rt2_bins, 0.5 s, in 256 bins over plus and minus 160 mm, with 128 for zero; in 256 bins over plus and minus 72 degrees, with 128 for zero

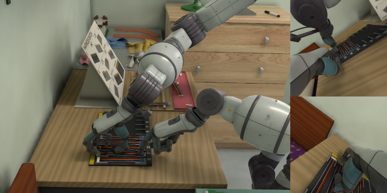R 698 213 8, 1 1 -100, 100 9 2, 31, tips 24 26 133, 23 100 137, 9 54 93. L 514 235 13, 7 -1 -100, -100 -1 -7, 0, tips 44 -96 117, 40 -136 149, 7 -50 81. Base. Camera 594 1237 697, -1 -91 -42, -100 0 3

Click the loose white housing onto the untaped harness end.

0 130 128 128 128 128 128 220 128 126 128 129 124 126 128 128 128 128 128 128 128 128 128 255 128 128 128 128 128 128 128 128 128 128 128 128
